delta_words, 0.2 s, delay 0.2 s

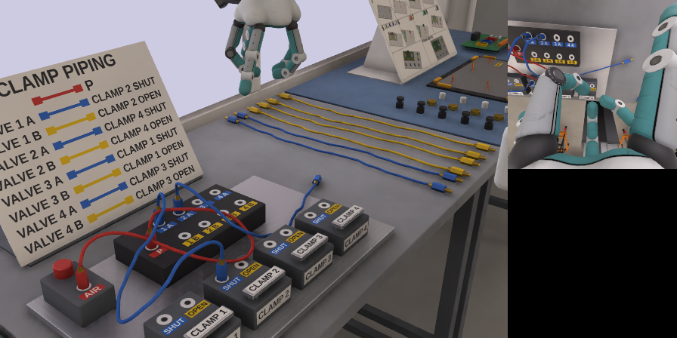R 19 297 939, 0 100 -1, 100 0 1, 23, tips 0 -19 132, 112 -37 129, 12 16 133, -12 16 132, -113 -37 129. Base. Camera 558, 0 45 89, 100 1 0

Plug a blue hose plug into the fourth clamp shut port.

R right 61 down 57 away 49 tipaway 1 cw 7 close 11t500505498i497501502m497496497r503497498l503502503 B500500500
